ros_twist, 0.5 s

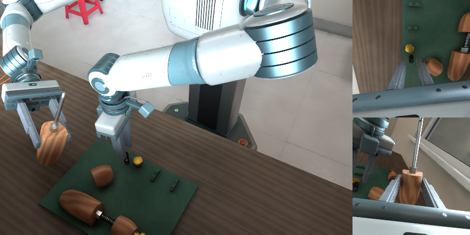R 685 -38 188, 41 89 -19, 87 -32 38, 57. L 559 55 75, 0 0 -100, 96 27 0, 30. Base. Camera 893 441 748, -56 -37 -74, -56 83 1

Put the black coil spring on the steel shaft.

right_twist: {linear: {x: 0.000, y: 0.000, z: 0.000}, angular: {x: 0.00, y: 0.00, z: 0.00}}
right_gripper: {position: 0.047}
left_twist: {linear: {x: 0.000, y: 0.000, z: -0.050}, angular: {x: 0.00, y: 0.00, z: 0.02}}
left_gripper: {position: 0.030}
cmd_vel: {linear: {x: 0.000, y: 0.000}, angular: {z: 0.000}}
